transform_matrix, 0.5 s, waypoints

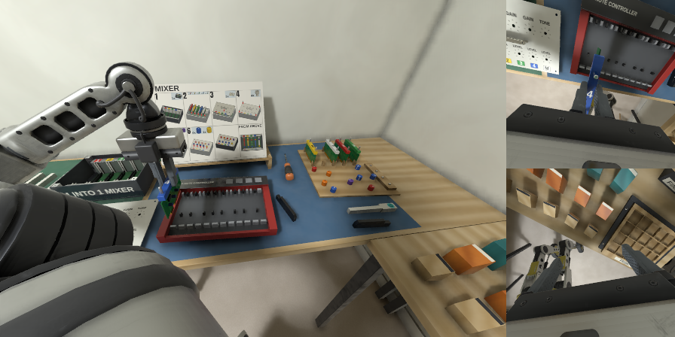R 295 -406 248, 0 0 -100, 0 -100 0, 110. L 208 406 189, -4 -4 -100, 73 -68 0, 14. Base. Head 40 37. Camera 107 56 456, 61 51 -61, 64 -77 0
right matrix: 1.000 0.000 0.000 0.295 0.000 -1.000 0.000 -0.406 0.000 0.000 -1.000 0.248; gripper: 0.110
left matrix: 0.678 0.734 -0.038 0.208 0.732 -0.680 -0.045 0.406 -0.059 0.002 -0.998 0.189; gripper: 0.014
base: 0.000 0.000 0.000
head: 0.699 0.650

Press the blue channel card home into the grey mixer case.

left matrix: 0.679 0.734 -0.038 0.190 0.732 -0.680 -0.045 0.478 -0.058 0.002 -0.998 0.189; gripper: 0.000
